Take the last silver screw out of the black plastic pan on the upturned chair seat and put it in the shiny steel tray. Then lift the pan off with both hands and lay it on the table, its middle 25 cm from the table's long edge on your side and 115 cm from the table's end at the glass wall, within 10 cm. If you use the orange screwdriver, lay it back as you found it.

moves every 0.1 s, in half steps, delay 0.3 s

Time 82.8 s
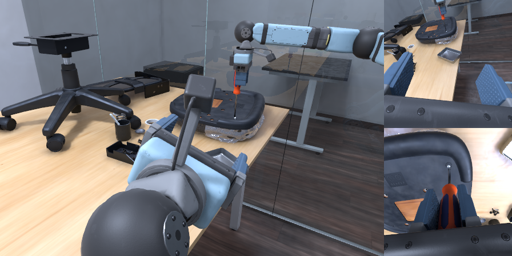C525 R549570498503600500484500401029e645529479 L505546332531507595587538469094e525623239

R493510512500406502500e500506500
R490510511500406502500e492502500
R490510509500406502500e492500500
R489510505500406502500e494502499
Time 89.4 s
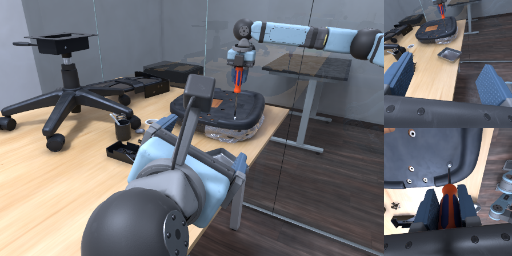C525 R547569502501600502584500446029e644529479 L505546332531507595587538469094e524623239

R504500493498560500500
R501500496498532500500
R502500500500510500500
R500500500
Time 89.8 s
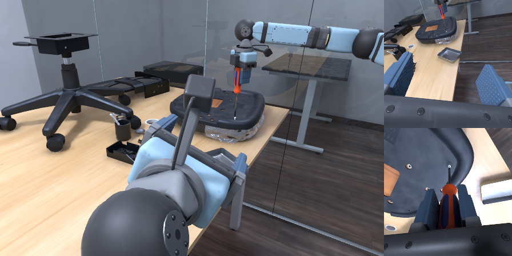C525 R549569500502600500536500407029e646529479 L505546332531507595587538469094e525623239

hold
R500500500
R500502500
R502504500
R502506500
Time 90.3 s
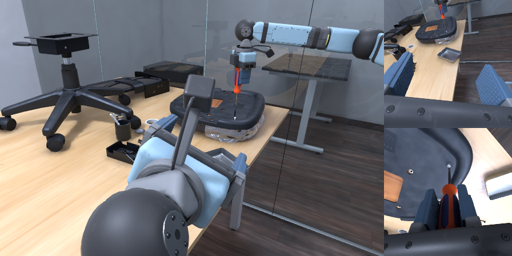C525 R549569500502600500531500405029e646529479 L505546332531507595587538469094e524623239

R500506500
R500508500
R500510500
hold
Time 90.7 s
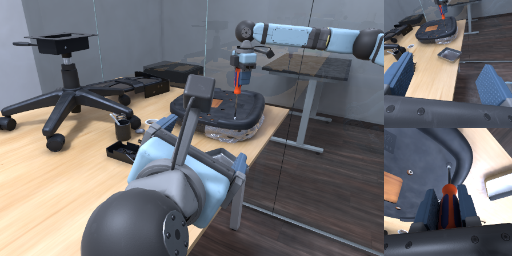C525 R549570500502600500531500405029e646529479 L505546332531507595587538469094e525623239

R499512502500498500500
R497512505500482500500
R498512507500462500500e500500500
R496512507500440500500e500498500
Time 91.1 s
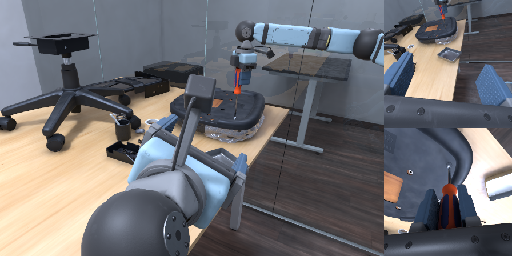C525 R549570500502600501532500405029e646530479 L505546332531507595587538469094e525623239

R494510510500424500500e496500499 Le500500500
R490510509500416500500e491502498
R489510507500414500500e494506499
R489510505502412500500e492504500
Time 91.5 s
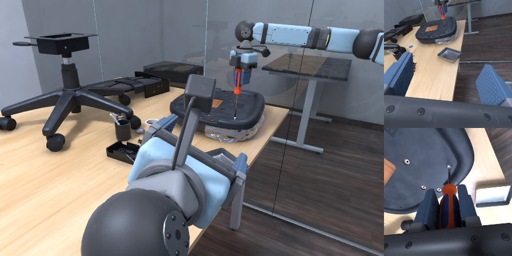C525 R548570501501600501568500426029e645529479 L505546332531507595587538469094e525623239

R489510505500412502500e494500499
R488510503500414502500e492502500
R488510501500418500500
R490510500500432502500
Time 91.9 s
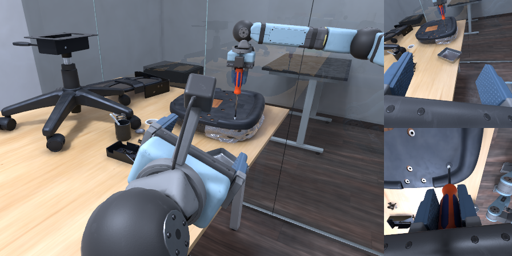C525 R546570503500600502599500483029e643529479 L505546332531507595587538469094e525623239

R492510500500450502500
R496510501500472502500
hold
hold
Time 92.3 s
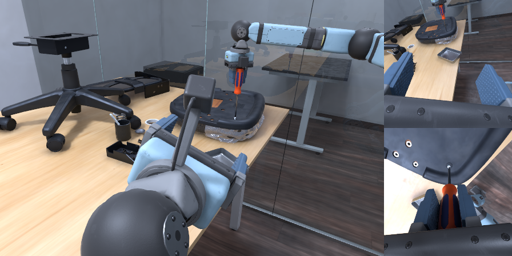C525 R544570502500600502594499533029e642530479 L505546332531507595587538469094e525623239

hold
R498500500
R498486500
R496464499500498502500
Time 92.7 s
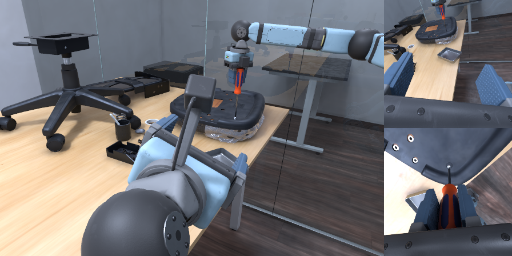C525 R544570502499600502593500537029e642530479 L505546332531507595587538469094e525623239

R489446497503496503500
R465454490507490511500e485480496
R439470484513482520500e478484495
R414490476521474526500e466494494
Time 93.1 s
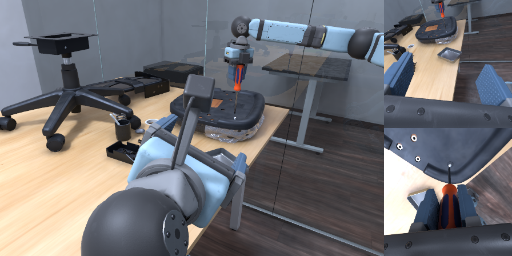C525 R543563502498600503592501538029e641528479 L505546332531507595587538469094e525623239

R396504472526468531500
R388512470530466532500
R388518470532466531500
R389524467535468533500
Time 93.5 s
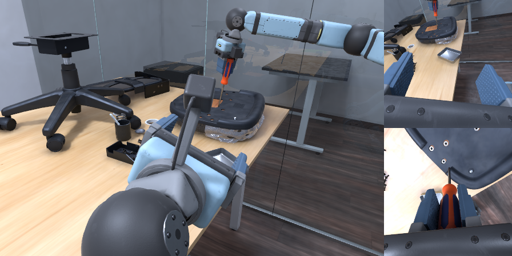C525 R525560498478596515583510556029e634526477 L505546332531507595587538469094e524623239

R389528467536470530500e447520486
R392530469536472528500e444516483
R402532470535474526500
R427526479529480520500
